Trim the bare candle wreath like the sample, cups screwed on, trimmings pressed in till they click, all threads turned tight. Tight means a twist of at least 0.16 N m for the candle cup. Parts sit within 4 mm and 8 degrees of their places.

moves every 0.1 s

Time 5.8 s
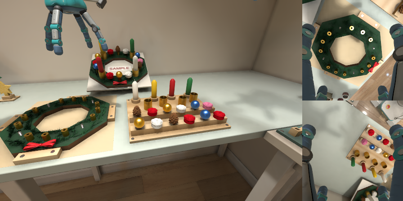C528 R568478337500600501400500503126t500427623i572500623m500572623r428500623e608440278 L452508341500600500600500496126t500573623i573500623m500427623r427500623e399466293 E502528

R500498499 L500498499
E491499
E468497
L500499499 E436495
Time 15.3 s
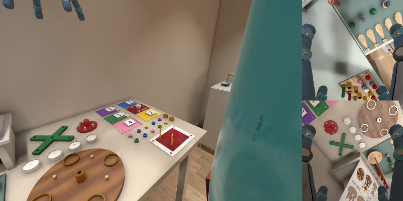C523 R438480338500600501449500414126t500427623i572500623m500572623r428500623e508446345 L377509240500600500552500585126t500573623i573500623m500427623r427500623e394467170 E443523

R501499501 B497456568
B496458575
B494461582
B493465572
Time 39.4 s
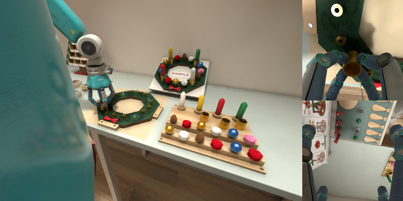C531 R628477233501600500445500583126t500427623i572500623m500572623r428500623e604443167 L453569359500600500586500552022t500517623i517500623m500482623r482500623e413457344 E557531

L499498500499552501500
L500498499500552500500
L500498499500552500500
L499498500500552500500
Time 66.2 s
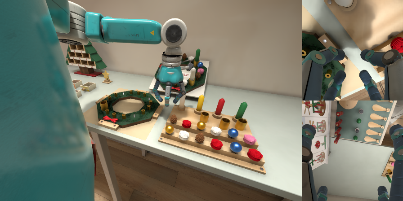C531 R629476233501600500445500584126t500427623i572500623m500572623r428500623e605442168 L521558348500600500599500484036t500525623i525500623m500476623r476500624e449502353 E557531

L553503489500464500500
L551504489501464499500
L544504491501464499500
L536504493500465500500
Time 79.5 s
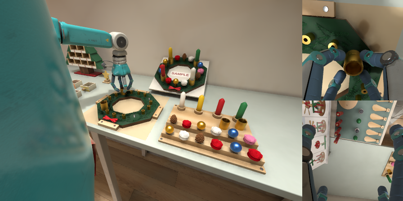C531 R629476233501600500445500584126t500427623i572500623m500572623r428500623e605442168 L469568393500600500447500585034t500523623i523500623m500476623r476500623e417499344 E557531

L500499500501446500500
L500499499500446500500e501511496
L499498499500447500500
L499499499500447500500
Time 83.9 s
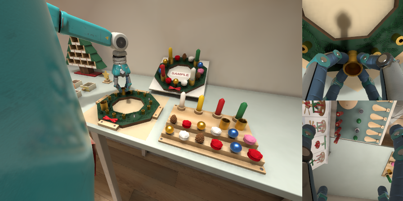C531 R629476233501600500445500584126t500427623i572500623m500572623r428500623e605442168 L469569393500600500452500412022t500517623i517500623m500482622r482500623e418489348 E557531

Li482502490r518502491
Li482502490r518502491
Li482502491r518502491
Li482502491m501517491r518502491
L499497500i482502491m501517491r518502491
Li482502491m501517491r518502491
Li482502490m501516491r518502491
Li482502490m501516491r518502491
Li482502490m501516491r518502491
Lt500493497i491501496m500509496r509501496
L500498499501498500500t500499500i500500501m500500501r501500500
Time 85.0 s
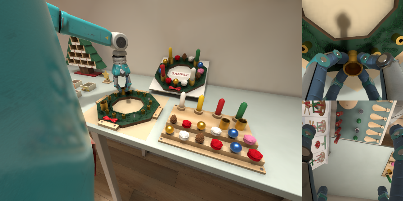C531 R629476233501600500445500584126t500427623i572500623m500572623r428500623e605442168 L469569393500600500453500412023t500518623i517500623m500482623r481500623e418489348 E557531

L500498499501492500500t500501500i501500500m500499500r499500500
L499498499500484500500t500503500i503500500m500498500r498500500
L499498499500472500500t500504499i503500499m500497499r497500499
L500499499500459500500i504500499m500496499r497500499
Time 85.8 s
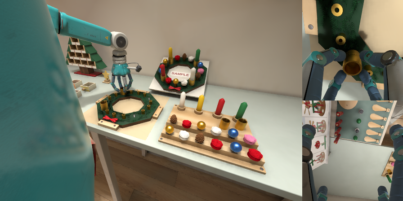C531 R628477233501600500445500583126t500427623i572500623m500572623r428500623e604443167 L467569392500600500559500419033t500523623i523500623m500477622r476500623e416491346 E557531

L500499499500447500500
L499499500500447500500
L499499500501448500500e499506498
L499499499501447500500
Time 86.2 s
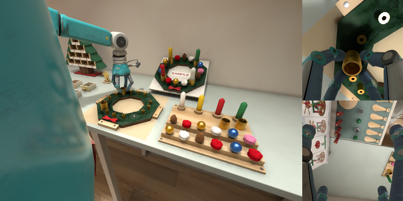C531 R629476233501600500445500584126t500427623i572500623m500572623r428500623e605442168 L469568393500600500599500485033t500523623i523500623m500477623r476500623e417492347 E557531

L499499499501447500500
L500498500500447500500
L500499500500448500500
L500499500501448500500
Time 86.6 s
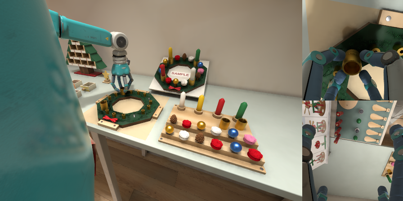C531 R629476233501600500445500584126t500427623i572500623m500572623r428500623e605442168 L469568393500600500580500560033t500523623i523500623m500477623r476500623e417494346 E557531

L499499499501448500500e499508497
L499498499500447500500
L499499499500447500500
L500499500501447500500
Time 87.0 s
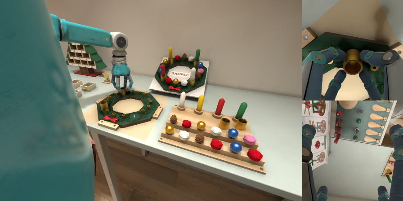C531 R628477233501600500445500583126t500427623i572500623m500572623r428500623e604443167 L467569392500600500512500599033t500523623i523500623m500477623r476500623e415497344 E557531

L500499500501447500500
L499499499500447500500
L499499499500448500500e501510497
L500498500500448500500
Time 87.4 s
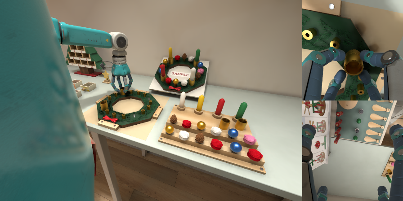C531 R629476233501600500445500584126t500427623i572500623m500572623r428500623e605442168 L469568393500600500438500578033t500523623i523500623m500477623r476500623e417500344 E557531

L500499500501447500500
L499499500501447500500
L499499499500447500500
L500499499500447500500
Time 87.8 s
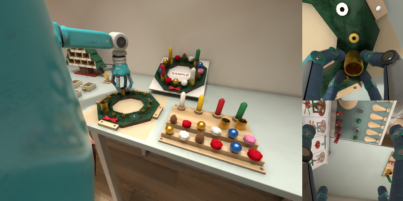C531 R629476233501600500445500584126t500427623i572500623m500572623r428500623e605442168 L469568393500600500401500510033t500523623i523500623m500477623r476500623e417503343 E557531

L500498500500460500500
L500499500500481500500
hold
hold
L499498499500500500500
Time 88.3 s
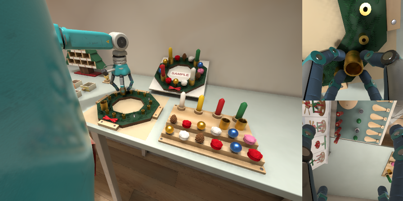C531 R629476233501600500445500584126t500427623i572500623m500572623r428500623e605442168 L469568393500600500401500483033t500523623i523500623m500477623r476500623e418504342 E557531

hold
hold
L499499500500501500500t500496500i496500500m500505500r505500500
L500499500500503500500
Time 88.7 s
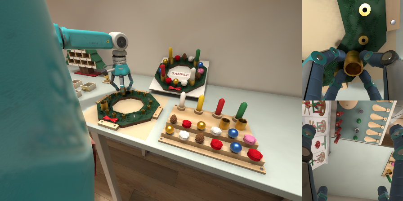C531 R629476233501600500445500584126t500427623i572500623m500572623r428500623e605442168 L469568393500600500401500484029t500522623i522500623m500479623r478500623e418504342 E557531

L500499500500506500500t500496500i496500500m500505500r505500500
L500499500500510500500t500496500i495500500m500505500r501500500
L500499499500514500500t500497500m500503500
L500499499500520499500t500501500i495500500m500500499e499500499
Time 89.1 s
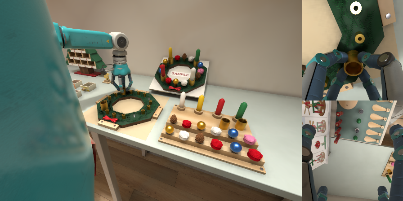C531 R629476233501600500445500584126t500427623i572500623m500572623r428500623e605442168 L469568393500600500400500502025t500519624i518500623m500481624r479500624e418503343 E557531

L499499499500533499500t500496498i496500498m500506497r507500497
L499499500500545500500t500491496i490500495m500513494r514500494
L499499500500551500500t500486493i484500491m500519491r520500490
L500498500500552500500i484500491
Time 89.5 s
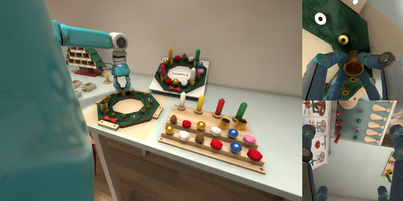C531 R629476233501600500445500584126t500427623i572500623m500572623r428500623e605442168 L469569393500600500423500564022t500518623i516500623m500483623r481500623e417501344 E557531

L500498500500552500500
L500498500499552500500
L500498500499552500500e500497501
L500498500500552500500
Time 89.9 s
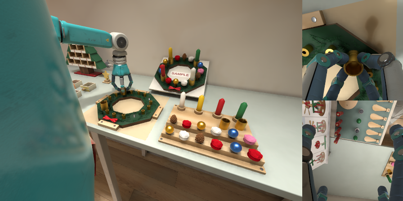C531 R628477233501600500445500583126t500427623i572500623m500572623r428500623e604443167 L467569392500600500490500600022t500518623i517500622m500483623r481500623e415499344 E557531

L500498499500553499500
L500498499500553500500
L500498499500552500500
L500498499499552500500
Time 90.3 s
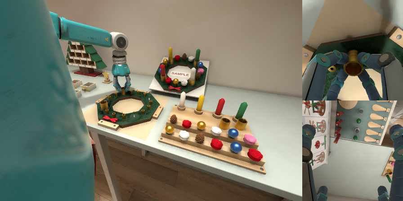C531 R628477233501600500445500583126t500427623i572500623m500572623r428500623e604443167 L467569392500600500564500577022t500518623i517500623m500483623r481500623e415496344 E557531

L500498499499552500500
L500498499499552500500
L500498498500552499500e500499501
L500498498500552499500
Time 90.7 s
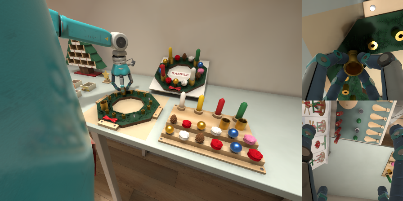C531 R628477233501600500445500583126t500427623i572500623m500572623r428500623e604443167 L467569392500600500600500509022t500518623i517500623m500483623r481500623e415494345 E557531

L500498498499552500500
L500498498499552500500
L500498498499552500500
L500498498500553500500
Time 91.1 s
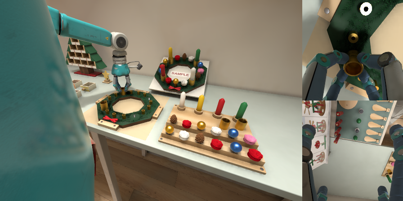C531 R628477233501600500445500583126t500427623i572500623m500572623r428500623e604443167 L467569392500600500577500436022t500518623i517500622m500483623r481500623e416492346 E557531

L500498498500553500500
L499498499499552500500
L499498499499552500500e500500500
L499498499500552500500
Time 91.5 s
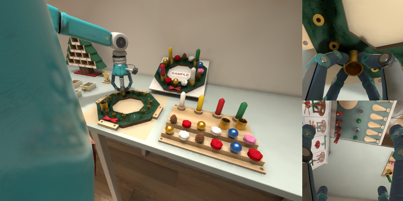C531 R629476233501600500445500584126t500427623i572500623m500572623r428500623e605442168 L469569393500600500507500400022t500518623i517500622m500483623r481500623e418490347 E557531

L499498499500552500500
L499498500500549500500
L500498500500530500500i484501491m499518490r518501491
L500498500500510500500i484501491m499518490r518501491
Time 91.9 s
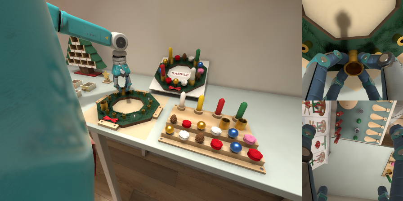C531 R629476233501600500445500584126t500427623i572500623m500572623r428500623e605442168 L469569393500600500453500412022t500518623i516500622m500483623r481500623e418489348 E557531

Li484501492m499518491r518501491
Li484501492m499517491r518501491
Lt500490496i488501494m499513494r514501494
L499498499500499500500t500497499i496500498m500505498r505500498
L499498499500496500500t500501500i501500500m500499500r499500500
L499498499500489500500t500502500i502500500m500498500r498500500
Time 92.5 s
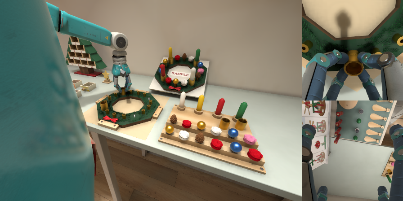C531 R629476233501600500445500584126t500427623i572500623m500572623r428500623e605442168 L469568393500600500455500411024t500520623i518500623m500482623r480500623e418489348 E557531

L499498499500479500500t500503500i503500500m500497500r497500500
L499498499500465500500
L500499500500454500500
L500499500500449500500e500508498
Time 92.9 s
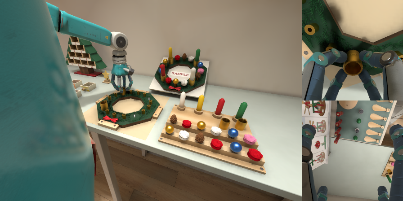C531 R629476233501600500445500584126t500427623i572500623m500572623r428500623e605442168 L469568393500600500494500400030t500522623i520500623m500479623r478500623e418489348 E557531

L499499500501448500500i502500500m500497500
L499499499501447500500t500501500i503500500
L500499499500448500500r499500500
L499499500500448500500
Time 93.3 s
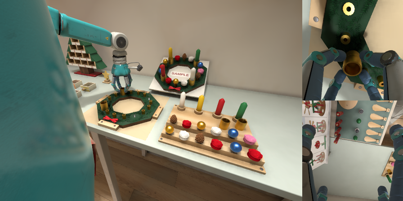C531 R628477233501600500445500583126t500427623i572500623m500572623r428500623e604443167 L467569392500600500567500425032t500523623i522500623m500477623r477500623e416492346 E557531

L499499500501448500500
L499499499501447500500
L500499499500447500500
L500499500500448500500
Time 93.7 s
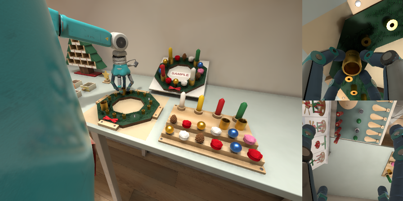C531 R629476233501600500445500584126t500427623i572500623m500572623r428500623e605442168 L469569393500600500600500505034t500523623i523500623m500476623r476500623e417493347 E557531

L500498500501448500500e499506498
L499498499501448500500
L499499499500448500500
L500499500500447500500
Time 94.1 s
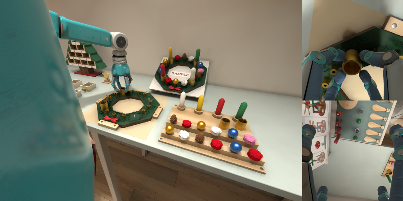C531 R629476233501600500445500584126t500427623i572500623m500572623r428500623e605442168 L469568393500600500567500574034t500523623i523500623m500476623r476500623e417495346 E557531

L500499500501447500500e500509497
L500499500501448500500
L499499499500448500500
L499499499500448500500
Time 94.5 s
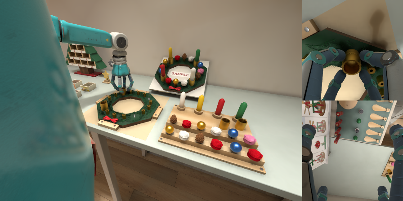C531 R629476233501600500445500584126t500427623i572500623m500572623r428500623e605442168 L469568393500600500495500600034t500523623i523500623m500476623r476500623e417498345 E557531

L499499499500448500500
L500498500500447500500
L500499500501447500500
L500499500501448500500
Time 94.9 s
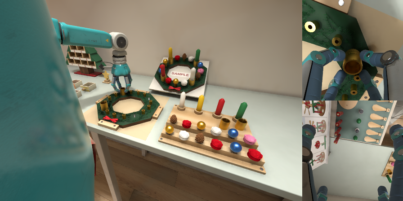C531 R629476233501600500445500584126t500427623i572500623m500572623r428500623e605442168 L469568393500600500432500573034t500523623i523500623m500476623r476500623e417500344 E557531

L499499499500448500500e501511496
L499498499500448500500
L499499499500451500500
L499499500500470501500
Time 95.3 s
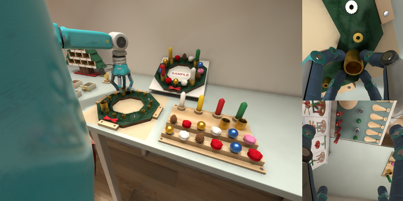C531 R629476233501600500445500584126t500427623i572500623m500572623r428500623e605442168 L469568393500600500400500496034t500523623i523500623m500476623r476500623e417504342 E557531

L500499500500489500500
hold
hold
L499499499500502500500t500496500i497500501m500505500r505500500
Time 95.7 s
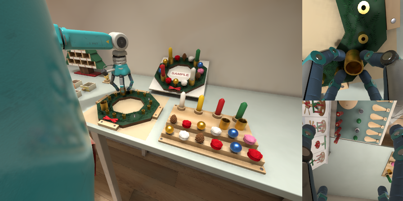C531 R629476233501600500445500584126t500427623i572500623m500572623r428500623e605442168 L469568393500600500401500486034t500523623i523500623m500476623r476500623e418505342 E557531

L499499499500503500500t500495500i496500501m500506500
L499499500500506500500t500495500i495500500m500506500r506500500
L500499500500510500500t500499500i494500500m500506500r506500500
L500498500500514500500i494500500m500504500r501500500
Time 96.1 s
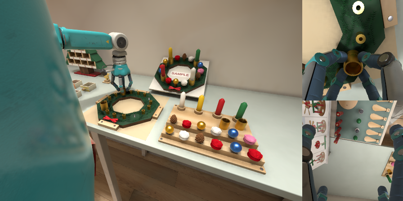C531 R629476233501600500445500584126t500427623i572500623m500572623r428500623e605442168 L469569393500600500400500495025t500520624i519500624m500482624r481500624e418504343 E557531

L500499499500520500500t500498499i498500499m500503499r503500499
L500499499500533500500t500492497i492500495m500509495r510500495
L499499500500545500500t500488495i487500492m500514492r516500492
L500499500499551500500
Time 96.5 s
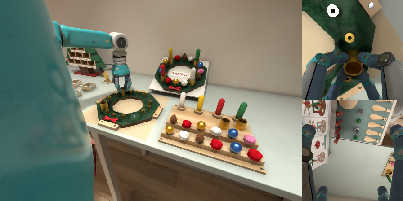C531 R628477233501600500445500583126t500427623i572500623m500572623r428500623e604443167 L467569392500600500409500541023t500519623i518500623m500483623r482500623e415502342 E557531

L500498500499552500500m500513494
L500498500500552499500i487500495r514500494e498494501
L500498500500552499500
L499498499500552500500
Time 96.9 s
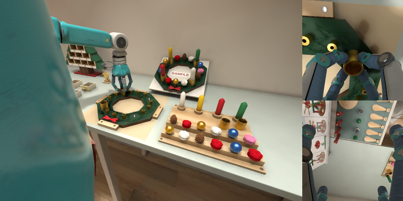C531 R629476233501600500445500584126t500427623i572500623m500572623r428500623e605442168 L469569393500600500465500594022t500519623i518500623m500483623r482500623e417498345 E557531

L499498499500551500500
L499498499500552500500
L500498500499552500500e501497501
L500498500499552500500
